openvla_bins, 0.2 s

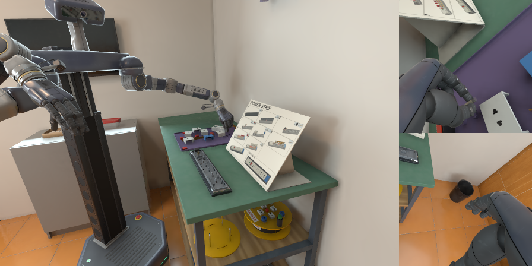R -367 -15 546, 6 94 33, 93 6 -35, 96, tips 15 -12 123, 21 106 124, 4 106 125, -13 107 122, -28 104 102. L 176 -18 1254, 25 89 39, -35 -29 89, 0, tips 15 -37 125, 17 -55 125, 6 -44 69, -9 -40 61, -21 -39 54. Base. Camera 454, -6 -94 -33

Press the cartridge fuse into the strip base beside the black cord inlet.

128 128 128 128 128 128 255 128 128 128 128 128 128 128 128 128 128 128 128 128 128 128 123 126 121 127 122 125 0 128 128 128 128 128 128 128 128 128 127 127 127 128 127 129 128 128 128
